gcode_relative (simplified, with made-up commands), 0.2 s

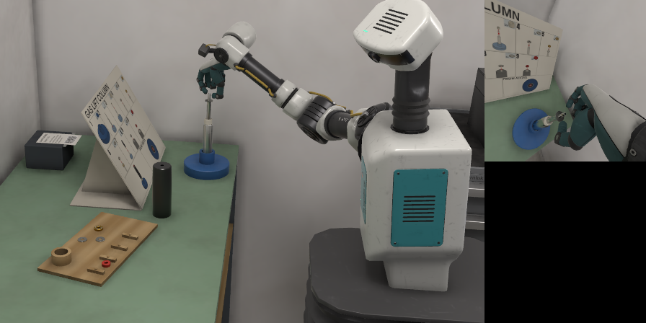R 451 -709 1028, 0 0 -100, 64 -77 0, 18, tips 17 24 106, 17 70 108, 6 44 73, -10 41 63, -22 40 57. Base. Camera 282 1217 1692, 3 -91 -41, -100 -6 5

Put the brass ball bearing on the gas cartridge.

G91 G1 X6.0 Y9.5 Z21.6 A0.0 B0.2 C0.0 S18.2
M100 (middle) 0.0 -0.3 0.9
M100 (ring) 0.1 0.0 1.3
